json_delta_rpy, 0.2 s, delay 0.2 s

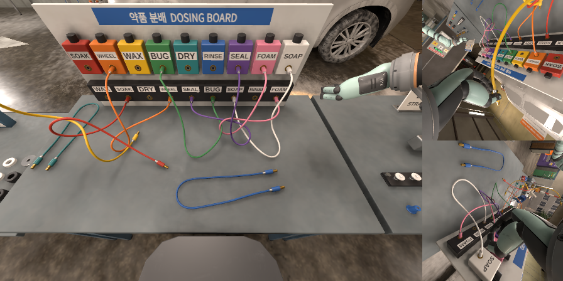R 496 -305 1076, 80 -1 -59, -19 95 -26, 0, tips 15 32 90, 16 48 92, 5 37 62. L 448 415 1301, 100 5 -6, -3 95 32, 6, tips 14 -35 103, 15 -54 92, 3 -53 106. Base. Head 0 45. Camera 154 0 1328, 59 0 -81, 0 -100 0

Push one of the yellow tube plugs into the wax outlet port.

{"left": {"position": {"x": 15.4, "y": 1.2, "z": -53.6}, "rotation": {"roll": -0.4, "pitch": 5.3, "yaw": 0.5}, "grip": 0.00}}
